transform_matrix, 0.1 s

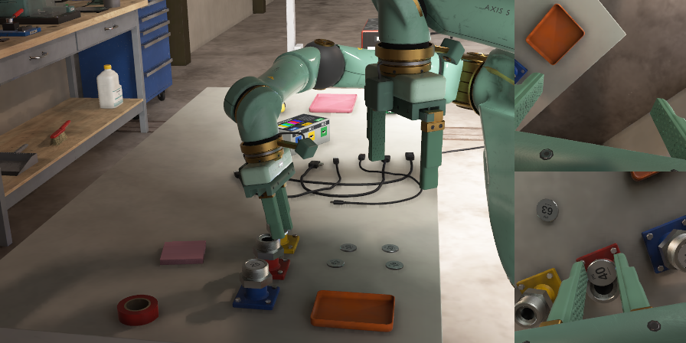R 587 -107 86, -14 15 -98, 69 72 1, 29. L 540 174 273, 0 0 -100, 0 100 0, 110. Camera 1031 935 582, -34 -88 -33, -93 37 -4
right matrix: -0.709 0.691 -0.141 0.587 0.674 0.723 0.153 -0.107 0.208 0.014 -0.978 0.086; gripper: 0.029
left matrix: -1.000 0.000 0.002 0.540 0.000 1.000 -0.001 0.174 -0.002 -0.001 -1.000 0.273; gripper: 0.110

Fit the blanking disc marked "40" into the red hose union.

right matrix: -0.709 0.691 -0.141 0.596 0.674 0.722 0.154 -0.120 0.208 0.014 -0.978 0.080; gripper: 0.024
left matrix: -1.000 0.000 0.002 0.540 0.000 1.000 -0.001 0.174 -0.002 -0.001 -1.000 0.272
